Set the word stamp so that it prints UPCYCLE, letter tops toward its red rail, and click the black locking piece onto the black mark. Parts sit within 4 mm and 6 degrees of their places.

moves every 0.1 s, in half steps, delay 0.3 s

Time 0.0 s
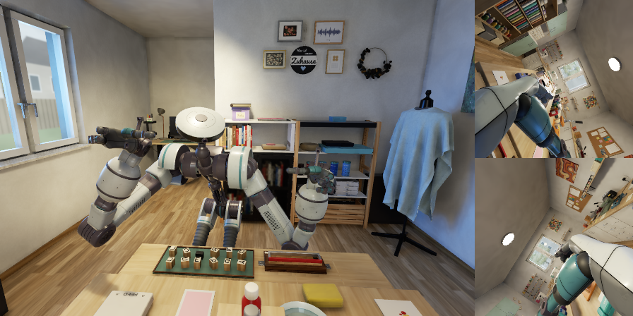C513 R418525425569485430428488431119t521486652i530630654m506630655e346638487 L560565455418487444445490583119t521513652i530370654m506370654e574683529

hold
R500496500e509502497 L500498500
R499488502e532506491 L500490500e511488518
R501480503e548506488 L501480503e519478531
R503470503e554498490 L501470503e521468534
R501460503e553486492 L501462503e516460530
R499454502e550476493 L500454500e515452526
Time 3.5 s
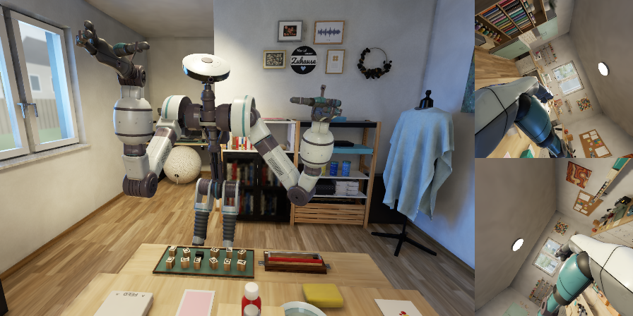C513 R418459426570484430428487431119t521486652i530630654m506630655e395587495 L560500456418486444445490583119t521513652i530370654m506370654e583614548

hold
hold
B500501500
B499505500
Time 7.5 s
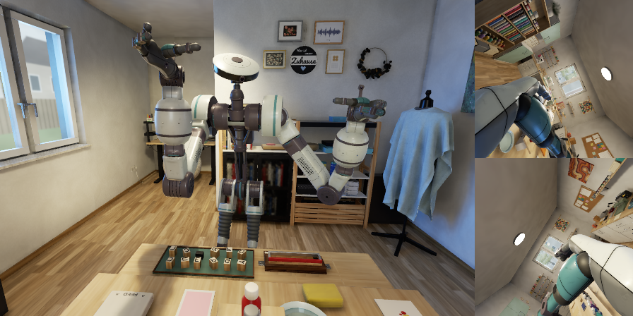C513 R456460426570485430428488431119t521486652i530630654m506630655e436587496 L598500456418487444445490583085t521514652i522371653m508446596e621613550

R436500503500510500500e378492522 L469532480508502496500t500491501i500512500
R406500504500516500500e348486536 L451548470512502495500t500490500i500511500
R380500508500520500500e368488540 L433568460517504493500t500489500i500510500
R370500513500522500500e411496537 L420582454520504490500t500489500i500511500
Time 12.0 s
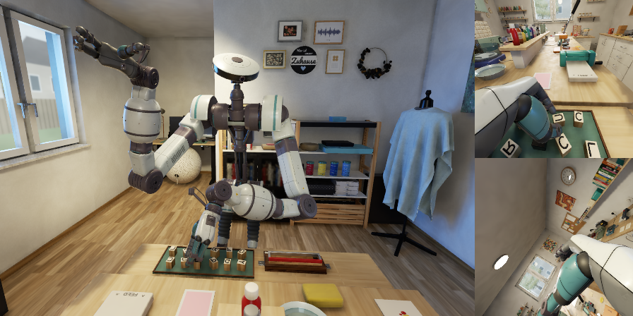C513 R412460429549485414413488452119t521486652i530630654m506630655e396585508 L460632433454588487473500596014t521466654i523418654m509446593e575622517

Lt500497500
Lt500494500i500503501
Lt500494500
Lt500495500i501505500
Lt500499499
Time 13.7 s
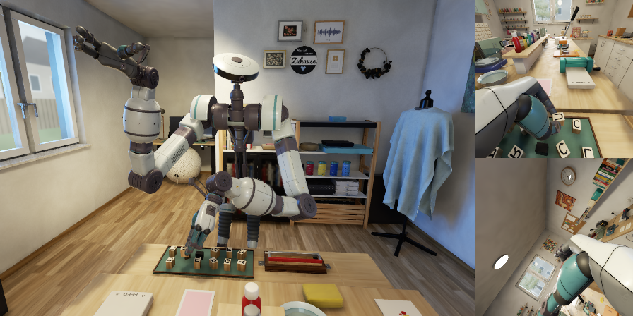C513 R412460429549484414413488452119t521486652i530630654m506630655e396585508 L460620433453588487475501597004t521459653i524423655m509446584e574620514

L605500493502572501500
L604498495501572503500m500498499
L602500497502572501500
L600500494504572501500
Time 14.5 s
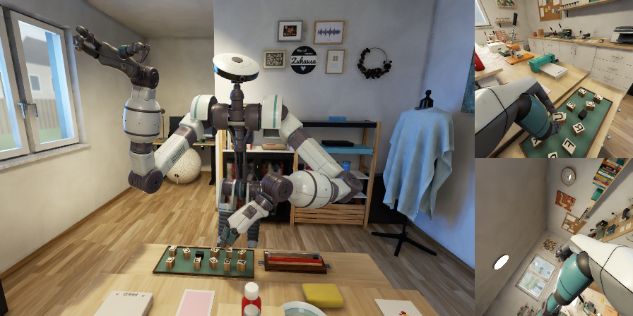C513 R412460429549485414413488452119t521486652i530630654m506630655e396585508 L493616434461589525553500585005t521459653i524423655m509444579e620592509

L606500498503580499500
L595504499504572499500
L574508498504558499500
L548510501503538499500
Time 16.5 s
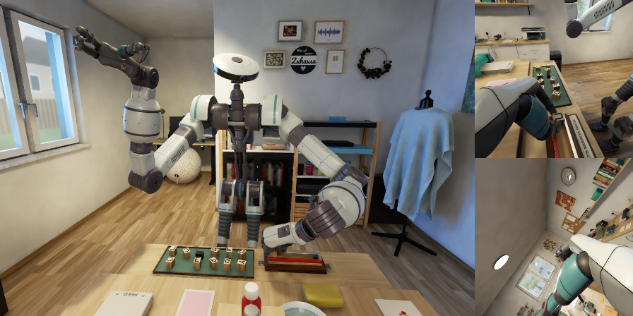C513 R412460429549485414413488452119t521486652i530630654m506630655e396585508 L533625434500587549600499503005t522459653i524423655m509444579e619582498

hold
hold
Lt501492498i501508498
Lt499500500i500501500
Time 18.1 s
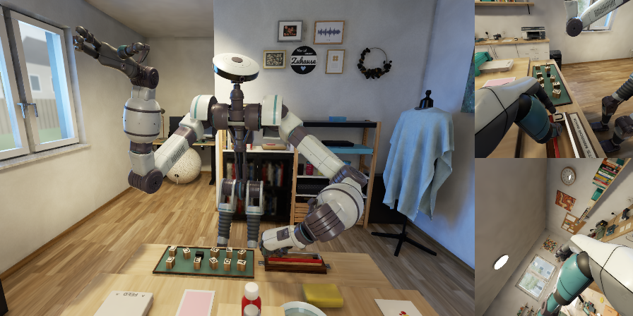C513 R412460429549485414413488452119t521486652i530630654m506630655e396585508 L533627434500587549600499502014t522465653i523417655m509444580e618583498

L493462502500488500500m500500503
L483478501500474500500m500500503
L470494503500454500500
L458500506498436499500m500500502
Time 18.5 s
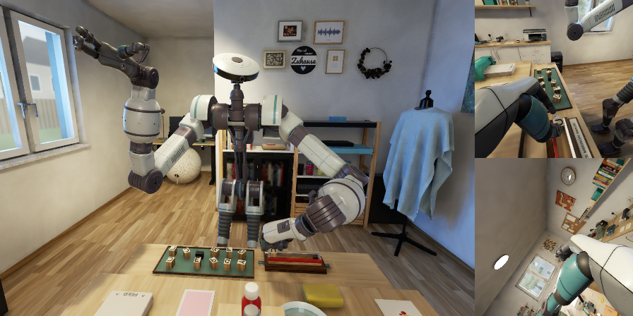C513 R412460429549485414413488452119t521486652i530630654m506630655e396585508 L532619434498587549600499505014t522466654i523418655m509446590e619581498

L453500508497424501500e560500563
L449500509497418501500
L448502511497420501500e542510559
L446500510495424503500e507550563
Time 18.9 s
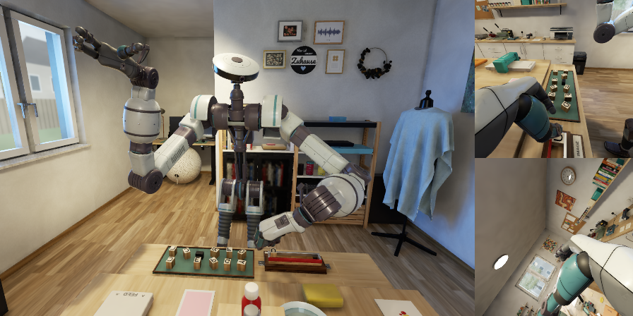C513 R412460429549485414413488452119t521486652i530630654m506630655e396585508 L525618435482588545592498540013t521466654i523418655m509446592e626582505

L446500510496424501500e478582564
L446500510497424501500e460586552
L446500510497424501500e442586538
L443500509496422499500
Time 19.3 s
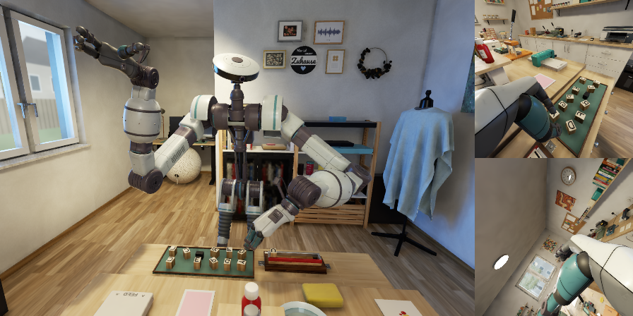C513 R412460429549485414413488452119t521486652i530630654m506630655e396585508 L513618436462588528556499583013t521466654i523418655m509446593e633585517

L438498510496418499500
L436502511499416497500
L436508511499416497500
L441514508497426497500e342574509
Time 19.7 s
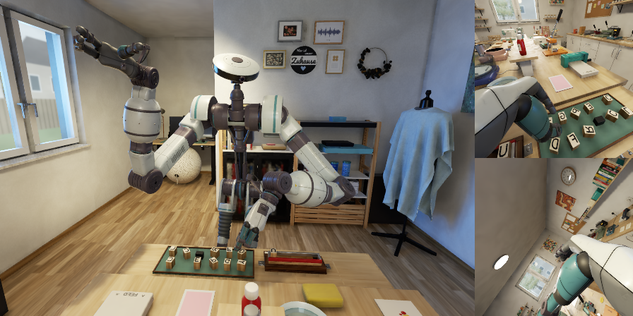C513 R412460429549485414413488452119t521486652i530630654m506630655e396585508 L503618436453588507512499599013t521466654i523418655m509446593e621604525

L451522508499440497500e374550508
L469524505499460497500
L484522503499478497500
L495514503
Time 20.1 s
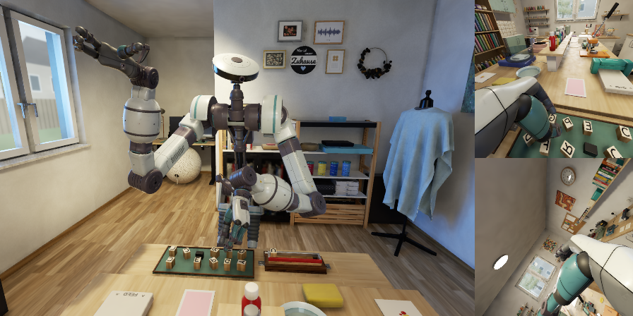C513 R412460429549485414413489452119t521486652i530630654m506630655e396585508 L489620437458588478452499588013t521466654i523418655m509446593e590623528

L500506500501498498500
hold
hold
hold
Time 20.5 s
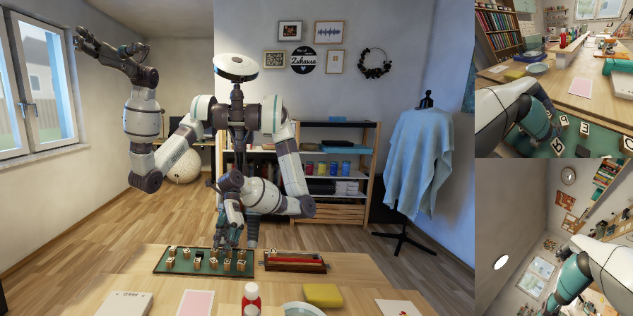C513 R412460429549485414413488452119t521486652i530630654m506630655e396585508 L487624437462588472440500580013t521466654i523418655m509446593e578627530

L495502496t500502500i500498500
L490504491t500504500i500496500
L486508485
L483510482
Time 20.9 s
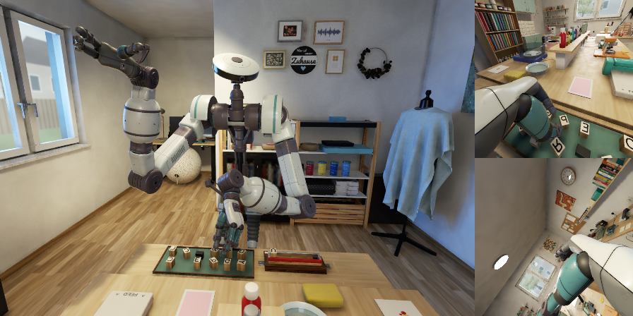C513 R412460429549485414413489452119t521486652i530630654m506630655e396585508 L487624437463588472440500580013t521466654i523418655m509446593e578627530

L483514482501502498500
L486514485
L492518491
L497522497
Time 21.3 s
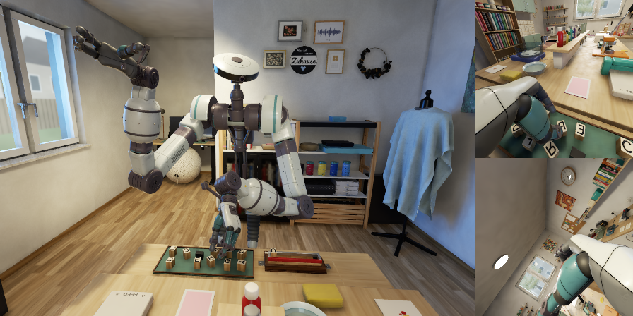C513 R412460429549485414413488452119t521486652i530630654m506630655e396585508 L483626434463589472440500580019t521469654i523415655m509446593e575627528

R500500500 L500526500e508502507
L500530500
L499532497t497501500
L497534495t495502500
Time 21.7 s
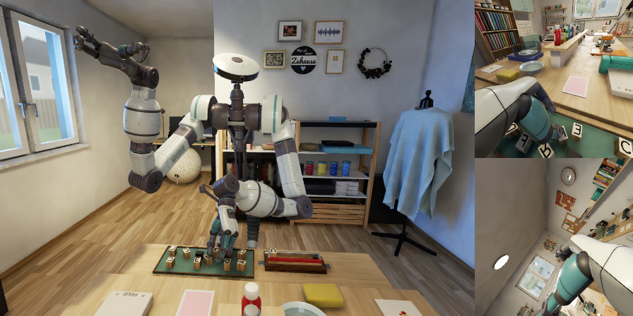C513 R412460430549484414413488452119t521486652i530630654m506630655e396585508 L482628432462589472441500580018t523469653i523414655m509446593e574627528

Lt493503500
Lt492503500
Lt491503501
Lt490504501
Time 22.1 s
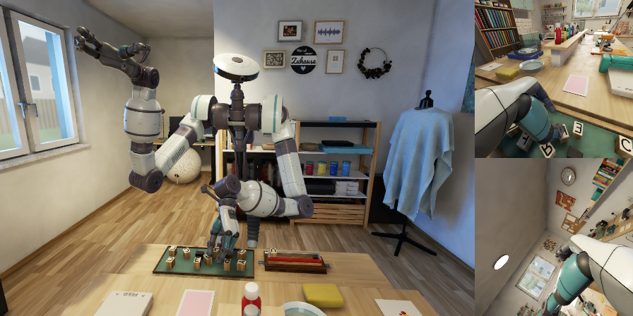C513 R412460430549485414413488452119t521486652i530630654m506630655e396586508 L482629433461588473441498581017t526468653i523414655m509446593e575627528

L497528495t489504501
L495516494t488504501
L497500495t487505501
L499472496t487505501e493492483
L506448502e495488475
L520442509t502500500e508488482
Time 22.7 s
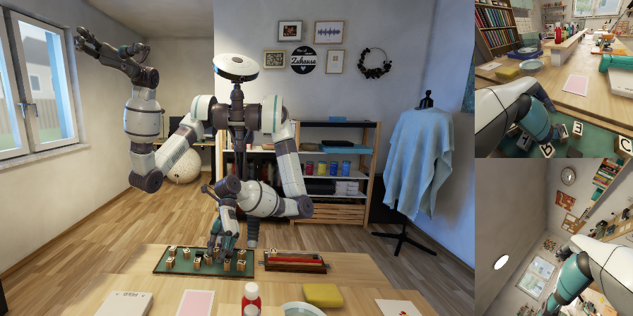C513 R412460430549485414413488452119t521486652i530630654m506630655e396586508 L482628433461588474441498581017t525468653i523414655m509446593e575628528

L543464518t507498500e531492501
L567484526t508497500e558496523
L583494528e576494539
L583502530e578494544
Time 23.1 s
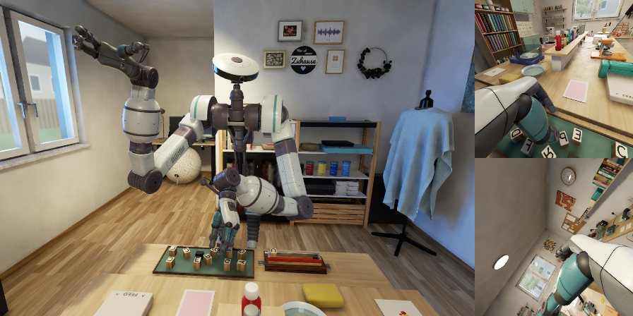C513 R412460429549484414413488452119t521486652i530630654m506630655e396585508 L484620433463589473441500580022t513472654i523414655m509446593e574626524

L573500527e570490539
L552502521e552492529
L532502512e530494518
L513502504e513496506
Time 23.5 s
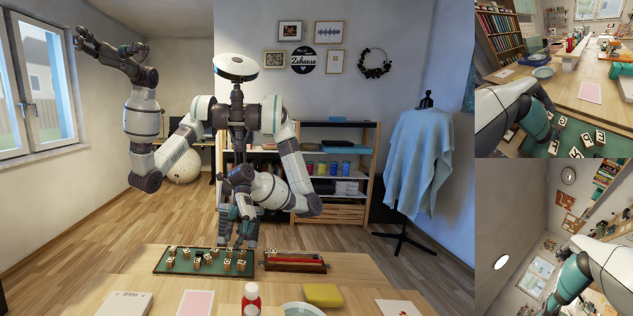C513 R412460429549484414413488452119t521486652i530630654m506630655e396585508 L499617439463589472441500580019t521470654i523414655m509446593e588625531

hold
hold
hold
hold
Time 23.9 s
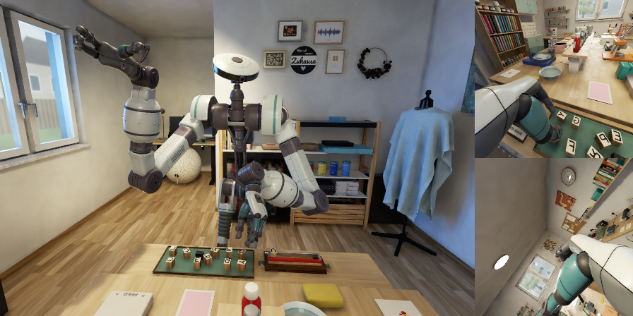C513 R412460429549484414413488452119t521486652i530630654m506630655e396585508 L507618442463589472441500580019t521470654i523414655m509446593e596624536

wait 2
L502502501
hold
L500502500
hold
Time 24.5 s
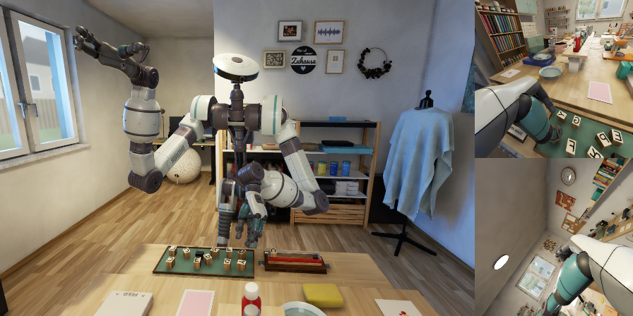C513 R412460429549485414413488452119t521486652i530630654m506630655e396585508 L507618442463589472441500580019t521470654i523414655m509446593e596624536

hold
L490500499500504500500t501499500i500501500
L476498497500512500500
L452498491500524500500
L431502486500536500500e492488466
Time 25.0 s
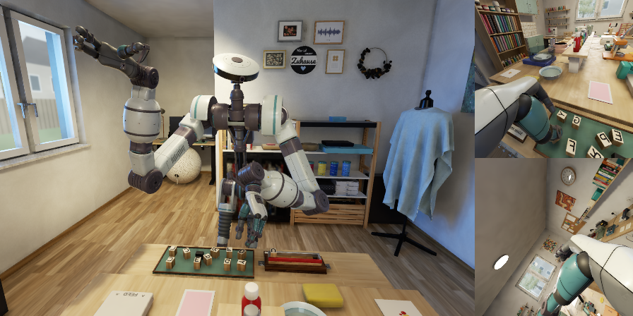C513 R412460429549485414413488452119t521486652i530630654m506630655e396585508 L507618442463589472441500581019t521470654i523414655m509446593e596624536

L411508482500546500500e491484457
L399516481501552503500e488482452
L405524482501550503500
L418530487501544503500
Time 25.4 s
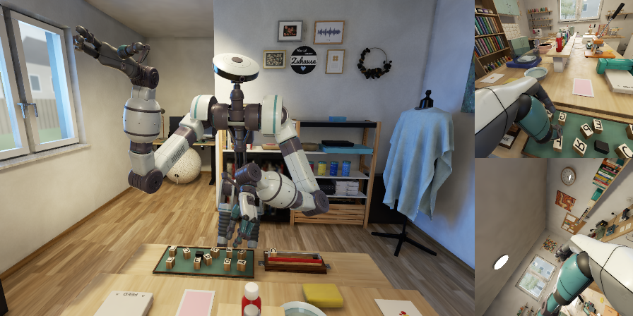C513 R412460429549485414413488452119t521486652i530630654m506630655e396585508 L495618440459589480458501591018t522469654i523415655m509446593e594623531

L442524490499530502500
L464516493499518504500
L482508498501510504500
hold
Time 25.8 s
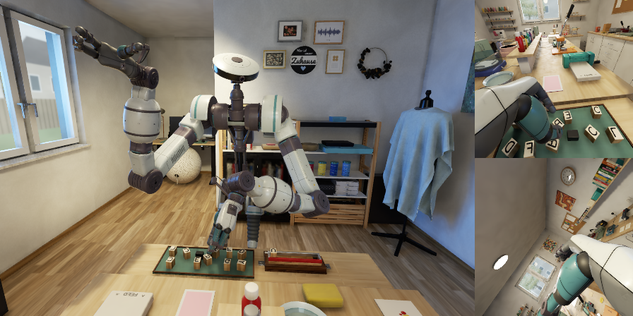C513 R412460429549485414413489452119t521486652i530630654m506630655e396585508 L477623437455589496490499599018t522469654i523415655m509446593e591619522

hold
hold
L495502496
L490504491498500499500
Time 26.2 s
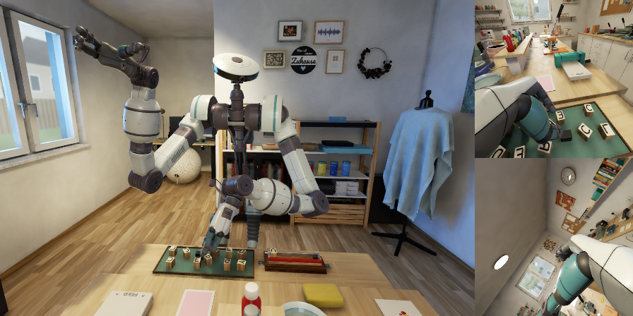C513 R412460429549485414413488452119t521486652i530630654m506630655e396585508 L473624437453588499496499600018t522469654i523415655m509446593e590619520

L484506484
L481508481
L481510481
L484510484
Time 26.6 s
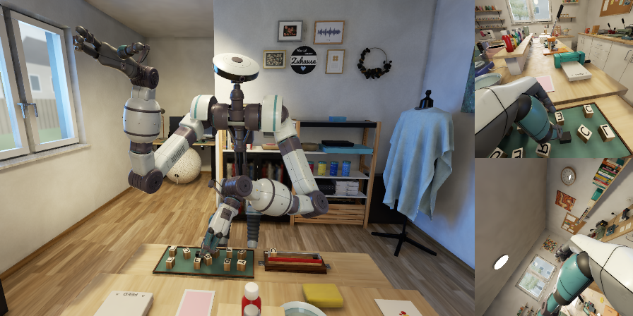C513 R412460429549485414413488452119t521486652i530630654m506630655e396585508 L472625435453588498496500600018t522469654i523415655m509446593e589619520

L490518491e496502499
L497522497e503502505
L500524500e505504510
L500518500e503504509
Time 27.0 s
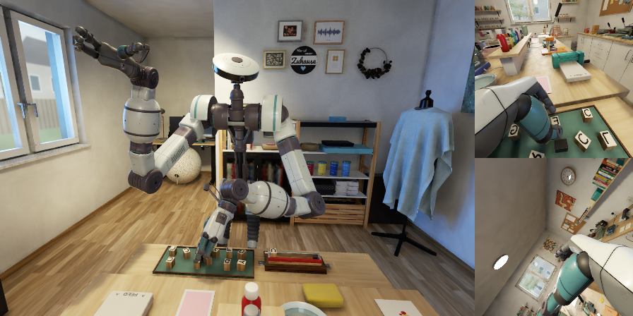C513 R412460429549485414413489452119t521486652i530630654m506630655e396585508 L469627432454589498496500600018t522469654i523415655m509446593e585620518

L500514500e502504507
L500510500e503504505
Le501502503
hold
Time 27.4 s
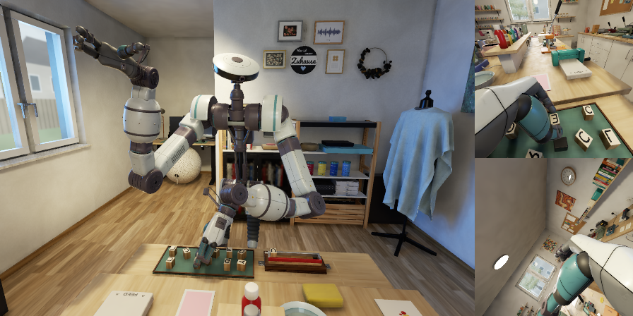C513 R412460429549485414413488452119t521486652i530630654m506630655e396585508 L468631432453588498496500600018t522469654i523415655m509446593e585620519

hold
hold
hold
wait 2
L498498499
